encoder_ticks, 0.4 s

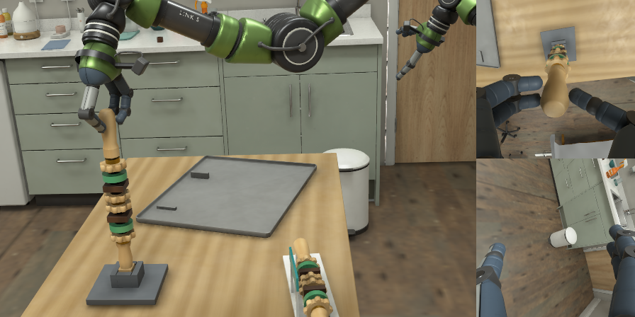R joints 6 -15 135 19 -97 30, 496 -230 240, 83 -12 -54, 38 -58 72, 126, tips 0 -75 146, 12 74 147, -12 74 147. L joints 65 49 68 -29 -92 -132, 317 851 323, 4 -3 -100, -51 86 -5, 30, tips 0 24 129, 12 -23 130, -12 -23 130. Torso joints 753. Base. Camera -695 1393 675, 72 -59 -35, -65 -76 -6
2113,1881,3582,2262,942,2384,126,0,-75,146,12,74,147,-12,74,147,2793,2609,2820,1716,998,544,30,0,24,129,12,-23,130,-12,-23,130,753,0,0,2048

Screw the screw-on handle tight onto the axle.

2114,1880,3583,2262,942,2384,126,0,-75,146,12,74,147,-12,74,147,2779,2712,2615,1591,788,1011,20,0,19,129,12,-18,131,-12,-18,131,753,0,0,2048
